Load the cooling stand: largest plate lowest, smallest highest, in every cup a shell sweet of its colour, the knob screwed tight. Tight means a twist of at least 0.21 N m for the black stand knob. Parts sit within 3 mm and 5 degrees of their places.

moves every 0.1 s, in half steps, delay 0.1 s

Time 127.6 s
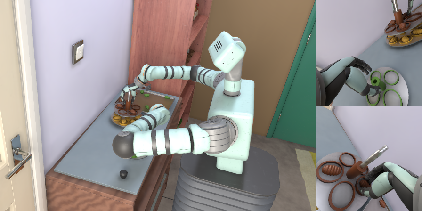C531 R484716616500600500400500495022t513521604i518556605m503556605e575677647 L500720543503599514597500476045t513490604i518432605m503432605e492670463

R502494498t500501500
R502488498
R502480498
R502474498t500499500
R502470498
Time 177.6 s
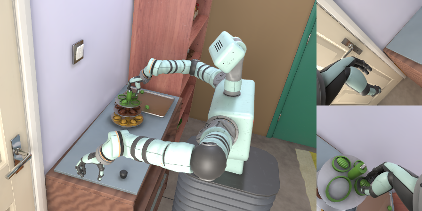C531 R490702614500600500411499546016t513524605i517553605m504552605e571669647 L466692446500600500595500469045t513490605i518432606m503432606e546626398

hold
hold
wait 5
Rt500504499i500499500m500497499
Rt501500500i500499500m500499500
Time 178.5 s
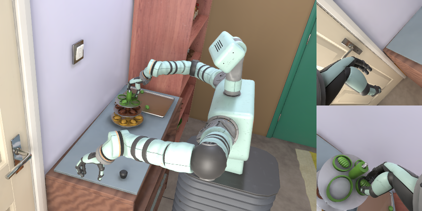C531 R490702614499600500411500546016t513524605i517553605m504552605e571669647 L466692446500600500595500469045t513490605i518432606m503432606e546626398

Rt500499500i500501500m500501500
Rt500498500i500502500m500502500
Ri500503500m500503500
Ri500502500
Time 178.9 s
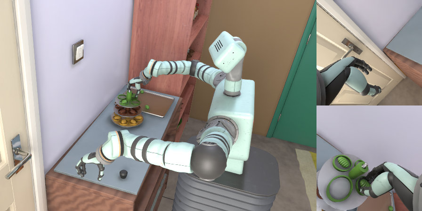C531 R490702614499600500411500546020t513522605i518554605m504554606e571669647 L466692446500600500595500469045t513490605i518432606m503432606e546626398

Rt500499500i500501500
Ri500499500
R502496502i500499500
R502490502
R502482500i500501500m500501500
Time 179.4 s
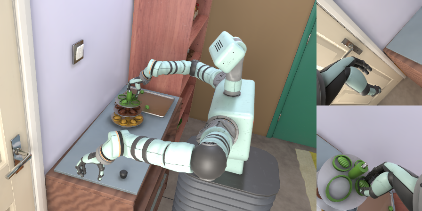C531 R490702614500600500411500546022t513521605i518555605m504556606e571669647 L466692446500600500595500469045t513490605i518432606m503432606e546626398

R504474499t499500500
R502470500
R502472500i500501500
R502480502
